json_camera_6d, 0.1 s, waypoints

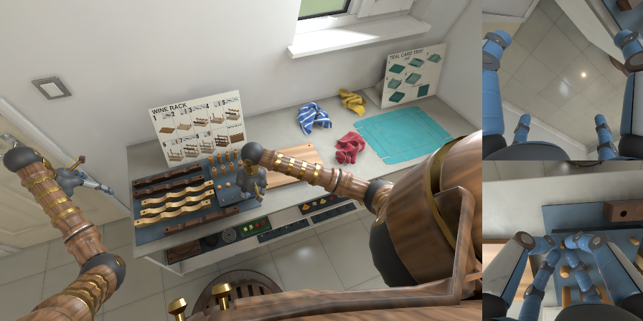R 41 135 976, 1 56 83, -87 -41 29, 19, tips 0 -19 179, 18 0 179, 0 19 179, -18 0 179. L -640 156 877, 0 56 83, 95 -25 17, 195, tips 0 110 179, 110 0 179, 0 -110 179, -110 0 179. Base. Head -18 56. Camera 941, 0 -56 -83
{"right": {"position": [0.041, 0.135, 0.976], "rotation": [-0.501, 0.720, -0.480, -0.865, -0.412, 0.285], "gripper": 0.019, "thumb": [0.000, -0.019, 0.179], "index": [0.018, 0.000, 0.179], "middle": [0.000, 0.019, 0.179], "ring": [-0.018, 0.000, 0.179]}, "left": {"position": [-0.640, 0.156, 0.877], "rotation": [-0.302, -0.792, 0.530, 0.953, -0.250, 0.169], "gripper": 0.195, "thumb": [0.000, 0.110, 0.179], "index": [0.110, 0.000, 0.179], "middle": [0.000, -0.110, 0.179], "ring": [-0.110, 0.000, 0.179]}, "base": [0.000, 0.000, 0.000], "head": [-0.307, 0.979]}

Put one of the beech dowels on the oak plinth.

{"right": {"position": [0.041, 0.139, 0.982], "rotation": [-0.493, 0.722, -0.485, -0.870, -0.412, 0.271], "gripper": 0.012, "thumb": [0.000, -0.015, 0.179], "index": [0.014, 0.000, 0.179], "middle": [0.000, 0.015, 0.179], "ring": [-0.014, 0.000, 0.179]}, "left": {"position": [-0.640, 0.155, 0.877], "rotation": [-0.302, -0.793, 0.530, 0.953, -0.250, 0.169], "gripper": 0.195, "thumb": [0.000, 0.110, 0.179], "index": [0.110, 0.000, 0.179], "middle": [0.000, -0.110, 0.179], "ring": [-0.110, 0.000, 0.179]}, "base": [0.000, 0.001, 0.000], "head": [-0.307, 0.979]}
